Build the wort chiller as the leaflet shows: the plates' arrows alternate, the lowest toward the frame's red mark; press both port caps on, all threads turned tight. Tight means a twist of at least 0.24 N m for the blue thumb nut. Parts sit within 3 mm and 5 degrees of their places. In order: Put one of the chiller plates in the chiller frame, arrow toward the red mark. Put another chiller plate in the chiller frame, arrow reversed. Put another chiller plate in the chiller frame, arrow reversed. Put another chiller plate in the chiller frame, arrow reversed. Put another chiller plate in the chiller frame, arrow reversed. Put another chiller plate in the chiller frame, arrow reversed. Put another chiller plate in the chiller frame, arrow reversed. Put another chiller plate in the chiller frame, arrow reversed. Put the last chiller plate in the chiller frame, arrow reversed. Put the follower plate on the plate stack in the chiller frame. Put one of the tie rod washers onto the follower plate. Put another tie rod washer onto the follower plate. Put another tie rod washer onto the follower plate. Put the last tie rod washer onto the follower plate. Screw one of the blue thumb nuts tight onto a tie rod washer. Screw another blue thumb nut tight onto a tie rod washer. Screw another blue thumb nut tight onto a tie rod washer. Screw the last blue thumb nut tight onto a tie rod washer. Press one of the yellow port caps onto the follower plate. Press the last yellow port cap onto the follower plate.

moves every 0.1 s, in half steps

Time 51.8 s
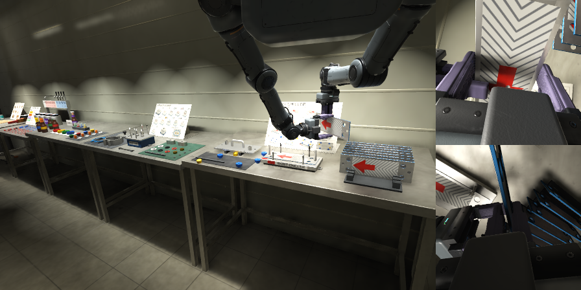C518 R632574554500600500598500521014e626515464 L635580544598499521501600501089e541513488

R500490500
R500472500
R500460500 L498500500500500502500
R500460500 L496500500e480508502
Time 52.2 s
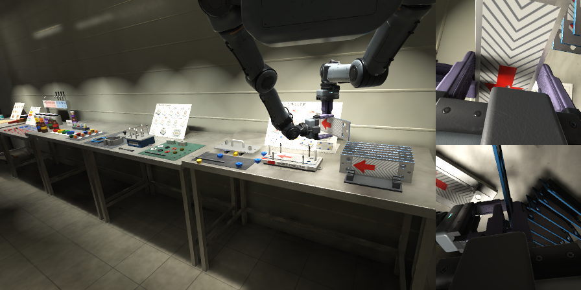C518 R631569554500600500598500521014e626515463 L635580544598499521501600501089e541513489

R502474496500498500500 L490506499497498508500e447532492
R504494485500494500500 L475512497494500517500e419552475
R505508475498492500500 L458510501494502523500e414554465
R508514467498488500500 L446514504495502531500e413548457
